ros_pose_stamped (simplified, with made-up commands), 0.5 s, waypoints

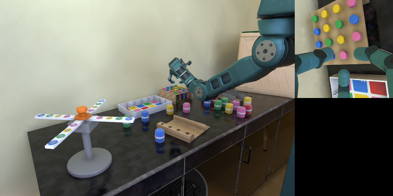R 771 -101 172, 51 -37 -78, -63 45 -63, 34, tips 0 -26 152, 22 13 152, -22 13 153. Base. Camera -291 598 475, 87 -39 -32, -42 -91 -4
pose: {position: {x: 0.7714, y: -0.1005, z: 0.1721}, orientation: {x: -0.430, y: 0.839, z: -0.297, w: 0.152}}
gripper: {position: 0.0342}
thumb: {thumb_x: 0.0000, thumb_y: -0.0257, thumb_z: 0.1523}
index: {index_x: 0.0220, index_y: 0.0127, index_z: 0.1523}
middle: {middle_x: -0.0218, middle_y: 0.0126, middle_z: 0.1525}
base: {forward: 0.0000, left: 0.0000, turn_left: 0.000}

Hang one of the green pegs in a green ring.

pose: {position: {x: 0.7714, y: -0.1005, z: 0.1521}, orientation: {x: -0.429, y: 0.839, z: -0.297, w: 0.155}}
gripper: {position: 0.0345}
thumb: {thumb_x: 0.0000, thumb_y: -0.0258, thumb_z: 0.1523}
index: {index_x: 0.0229, index_y: 0.0125, index_z: 0.1525}
middle: {middle_x: -0.0223, middle_y: 0.0127, middle_z: 0.1528}
